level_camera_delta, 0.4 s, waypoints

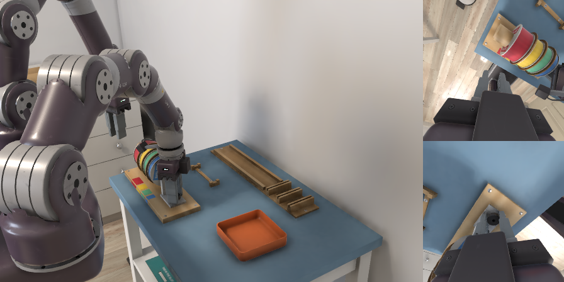R -129 640 991, 0 100 0, -24 0 -97, 27. L -293 504 1119, 1 100 0, 77 0 -64, 23. Base. Camera 681, -2 44 90, 100 5 0

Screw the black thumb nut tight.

R500500500500503500510 L500500500 B500500500
